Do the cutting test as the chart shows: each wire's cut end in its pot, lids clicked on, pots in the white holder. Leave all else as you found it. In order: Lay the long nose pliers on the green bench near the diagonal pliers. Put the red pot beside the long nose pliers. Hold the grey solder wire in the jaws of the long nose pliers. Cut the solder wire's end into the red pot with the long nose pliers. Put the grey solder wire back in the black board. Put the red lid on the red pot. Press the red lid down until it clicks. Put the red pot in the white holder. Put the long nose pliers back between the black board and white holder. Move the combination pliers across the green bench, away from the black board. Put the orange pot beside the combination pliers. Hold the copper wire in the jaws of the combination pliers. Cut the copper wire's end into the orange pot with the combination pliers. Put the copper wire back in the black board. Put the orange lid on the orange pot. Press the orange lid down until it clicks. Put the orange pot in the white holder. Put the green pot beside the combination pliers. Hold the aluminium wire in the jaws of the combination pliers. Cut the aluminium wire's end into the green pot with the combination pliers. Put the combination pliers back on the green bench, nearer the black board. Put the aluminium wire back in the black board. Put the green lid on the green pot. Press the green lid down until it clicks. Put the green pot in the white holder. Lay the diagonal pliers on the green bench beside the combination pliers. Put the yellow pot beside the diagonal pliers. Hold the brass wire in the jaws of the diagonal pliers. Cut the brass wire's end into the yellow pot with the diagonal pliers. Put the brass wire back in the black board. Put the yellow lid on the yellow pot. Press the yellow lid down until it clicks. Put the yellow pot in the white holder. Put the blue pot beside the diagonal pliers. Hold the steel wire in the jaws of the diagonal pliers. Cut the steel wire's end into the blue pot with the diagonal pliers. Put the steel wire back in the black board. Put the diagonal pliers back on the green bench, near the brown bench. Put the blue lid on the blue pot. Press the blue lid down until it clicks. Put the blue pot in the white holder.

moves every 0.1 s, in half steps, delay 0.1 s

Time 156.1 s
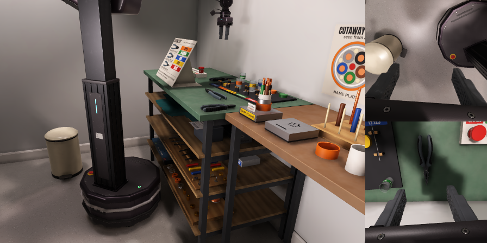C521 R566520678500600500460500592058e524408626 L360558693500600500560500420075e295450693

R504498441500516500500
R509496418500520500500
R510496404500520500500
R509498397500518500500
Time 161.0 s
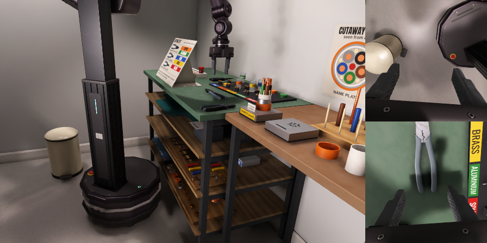C521 R547557565500600500593500536061e513420559 L359557693500600500560500420075e295450693

R499498498
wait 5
L496498498
hold
hold
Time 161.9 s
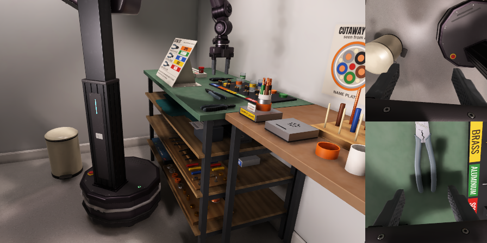C521 R548557565500600500593500536061e513420559 L359557693500600500560500420075e295449693

L497500500
hold
R496502501
R492522515
R486546530
R481564543500502500500
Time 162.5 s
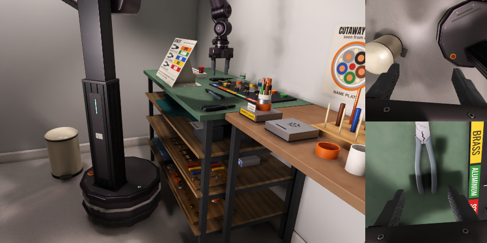C521 R547559567500600500593500536061e514421560 L359557693500600500560500420075e294449693

R479570547
R483566538
R487556527
R490548516
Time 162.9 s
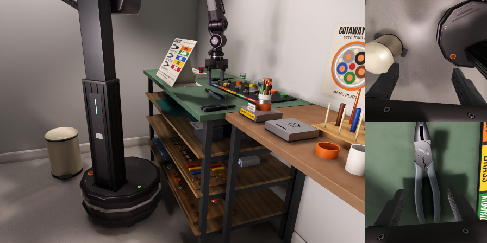C521 R543574576500600500594500535061e522432566 L359557693500600500560500420075e294449693

R495542507
R497538503
R497534500500502500500
R497520500
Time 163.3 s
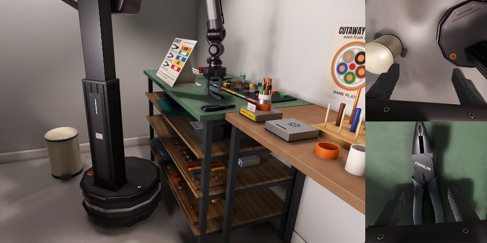C521 R542584579500600500594500535061e527441573 L359557693500600500560500420075e294449693

R497506497
hold
hold
R499500498500500500460
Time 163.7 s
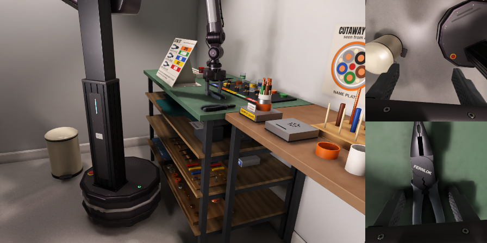C521 R542587579500600500594500534061e528443575 L359557693500600500560500420075e294449693

R499500498500500500460
R499500498500500500460
hold
R500500500500500500460
R498500501500500500490
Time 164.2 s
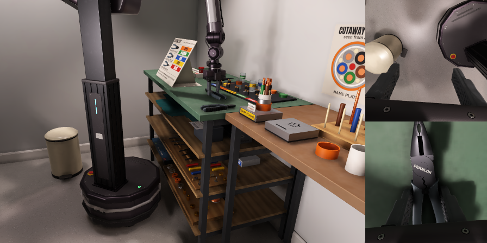C521 R542587578500600500594500534039e528443575 L359557693500600500560500420075e294449693

R498500501500500500490
R498500501500498500490
hold
R498500501500500500500
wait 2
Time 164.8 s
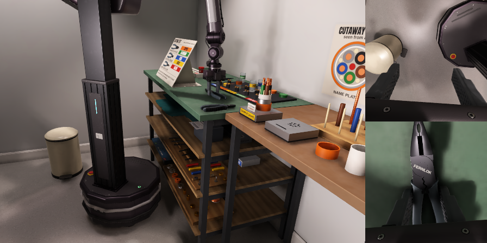C521 R542587578500600500594500535038e528443575 L359557693500600500560500420075e294449693

hold
R500468500 L497500497
R497434500 L495500497499498498500
R486410493
R471402488500498500500
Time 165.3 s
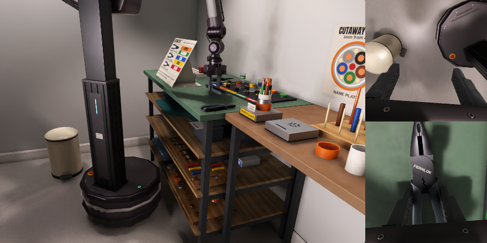C521 R542578579500600500594500535038e525437570 L359557693500600500561500421075e294449692

R452422481500486500500
R438452477500472500500
R428476475500464500500
R424490470500464500500
